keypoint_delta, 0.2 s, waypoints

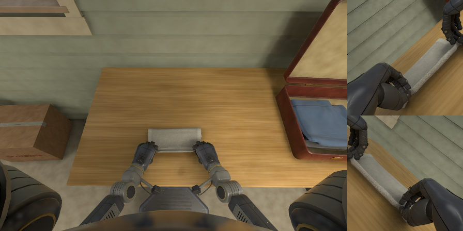R 107 735 231, -16 88 45, -30 -47 83, 1, tips 17 43 122, 22 60 126, 4 57 125, -12 54 122, -28 56 109. L -90 734 231, 16 88 45, -30 48 -83, 0, tips 16 -44 122, 21 -59 126, 4 -54 124, -12 -54 122, -28 -56 109. Base. Head 1 60. Camera 1561, 0 87 50, 100 0 0

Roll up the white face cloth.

R499499500507508485499497507t498488502i499502499m500504500r500507500l500507500 L501498500494508486502497507t499512502i500498500m500493501r500493500l500492500 E500499
